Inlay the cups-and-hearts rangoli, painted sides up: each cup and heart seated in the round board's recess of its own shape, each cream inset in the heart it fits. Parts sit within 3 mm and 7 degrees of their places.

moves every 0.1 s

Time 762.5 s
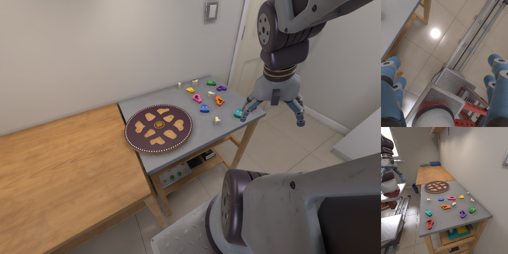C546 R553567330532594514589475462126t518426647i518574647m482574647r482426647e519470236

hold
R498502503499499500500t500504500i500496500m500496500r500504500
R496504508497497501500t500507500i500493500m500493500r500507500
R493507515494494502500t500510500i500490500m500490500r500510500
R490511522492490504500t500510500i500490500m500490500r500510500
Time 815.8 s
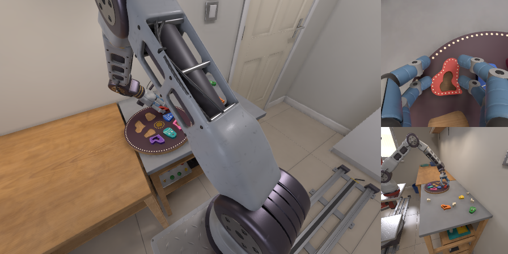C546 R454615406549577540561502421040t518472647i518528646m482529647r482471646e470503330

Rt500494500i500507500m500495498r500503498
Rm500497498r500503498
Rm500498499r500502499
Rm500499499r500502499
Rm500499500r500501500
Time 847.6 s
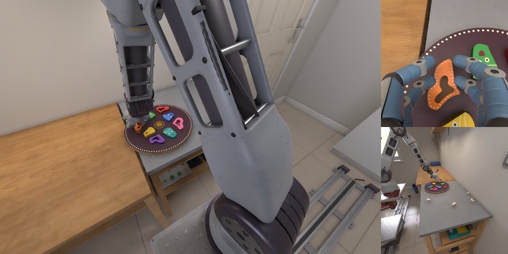C546 R428614376463578551581500559027t518478647i518521647m482523647r482477647e482483312

Rm500490498r500510497
hold
hold
hold
Rt500497500i500504500m500493497r500507497
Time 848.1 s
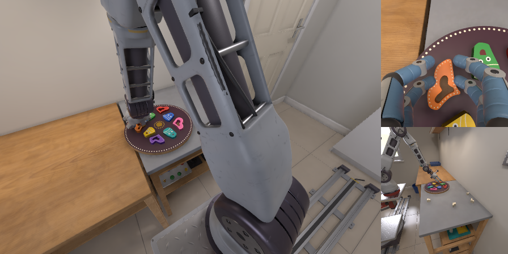C546 R428615376463578551581500559027t518478647i518521647m482523647r482477647e482484312

Rt500493500i500507500m500498498r500502498
Rm500499498r500501498
Rm500500498r500501498
Rm500500499r500500499
Rm500501500r500499500
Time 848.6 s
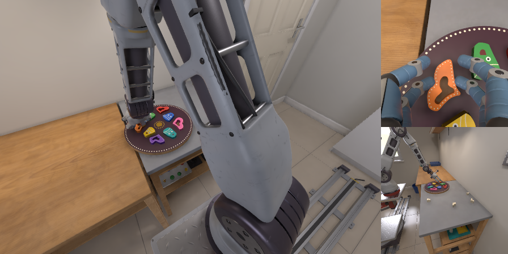C546 R428615376463578551581500559040t518472647i518528647m482524645r482476645e482484312

Rm500501500r500498500
Rm500502500r500498501
Rm500503501r500497501
Rm500503501r500497501
hold
R501497500500500501500t500503500i500496500m500498501r500503501
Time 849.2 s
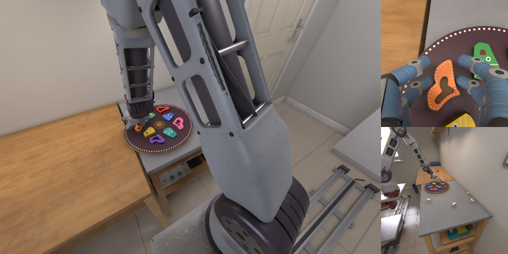C546 R428615376463578551581500559040t518472647i518528647m482528646r482472646e482484312

R501491500501500501500t500507500i500494500m500494500r500507500
R503484504502501502500t500510500m500495500r500506500
R506479512502503503500t500505500i500494500m500495500r500505500
R512481524500505503500t500504500i500494500m500495500r500505500
R517486537498507502500t500503499i500496499m500496499r500504499
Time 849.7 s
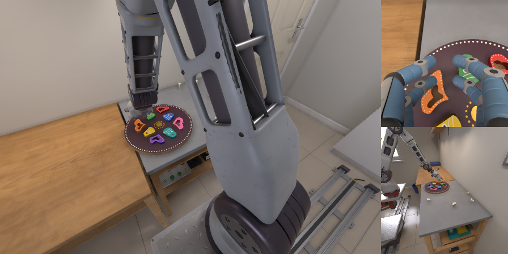C546 R432606383462575554584503555022t518481647i518519647m482520647r482480647e488480310

R521493546496508500500t500512496i500485494m500485494r500515494
R522497549495508500500t500501500i500499500m500498500r500501500
R523500550494508499500t500504499i500491498m500492498r500508498
R524500551494508499500t500494502i500506503m500506503r500494503
R523501550495507499500
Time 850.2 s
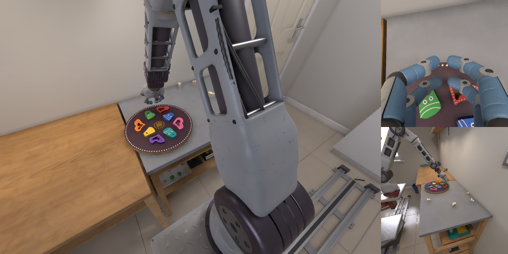C546 R444605410471581551591507541012t518485646i518513646m482514645r482486645e493484322

R523501549496507499500
R523501548496507498500m500502501
R523501548496506497500
R523501549496506497500
R523500549497507497500
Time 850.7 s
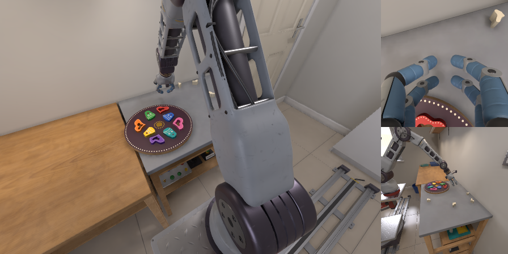C546 R457606436480586547595505530019t518482646i518517647m482518647r482483646e497493336

R522500549498507497500
R522501549498506497500
R522501549499506496500
R522501549500507496500
R520501544501507497500
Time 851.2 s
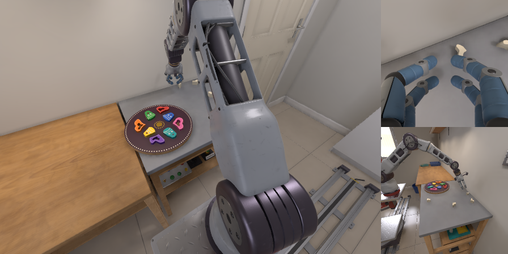C546 R470606462492588546598500517019t518482646i518517647m482518647r482483646e499508351

R518502537502505499500
R513503527503503500500
R508505518503502500500
R504504510
R502502504
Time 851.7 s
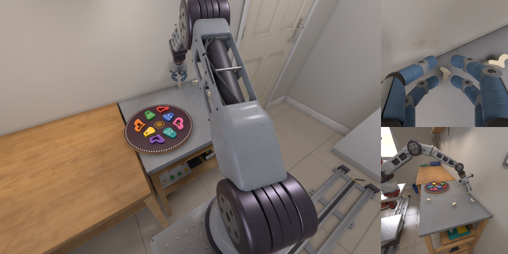C546 R475608473494587549599499513019t518482646i518517647m482518647r482483646e501517358

R501500501
hold
hold
R500506499
R500513499
R500517500
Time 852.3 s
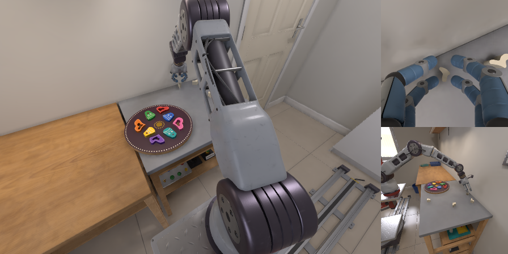C546 R475610473494587550599499513019t518482646i518517647m482518647r482483646e501518358

R500516500
R500513500
R500508500
R500504500
hold
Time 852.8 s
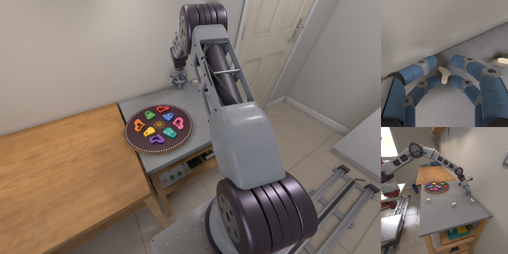C546 R475616473494587550599499513019t518482646i518517647m482518647r482483646e500521360

hold
hold
Rm500492500r500508500
hold
hold
hold
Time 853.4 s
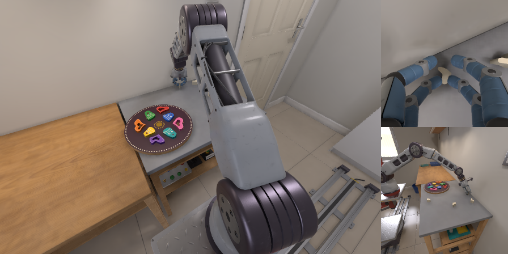C546 R475616473494587550599499513019t518482646i518517647m482512647r482488647e500521360

Rm500496499r500504500
Rm500494498r500505499
Rm500492497r500507498
Rm500491497r500508498
Rm500490496r500508497
Rm500489496r500509496
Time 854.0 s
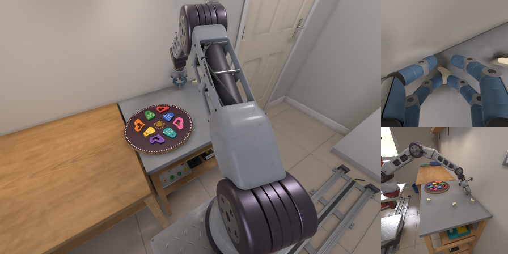C546 R475616473494587550599499513019t518482646i518517647m482511647r482489648e500521360

hold
hold
R500494500
R500487498
R499478493
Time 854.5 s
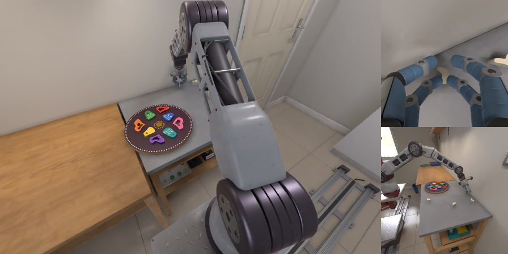C546 R475612472494587550599499513019t518482646i518517647m482510647r482489647e500519359

R498474485500498500500
R495477471500493500500
R493483458500489500500
R492490450500486500500
R492496448500485500500
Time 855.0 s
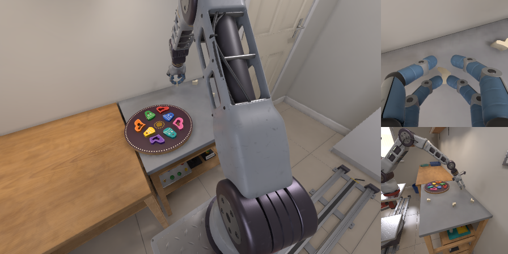C546 R471603452486586548595499530019t518482646i518517647m482510647r482489647e502502347

R492499448500485500500
R492500448500485500500
R492500449499485500500
R492500450499484500500
R493500450499484500500
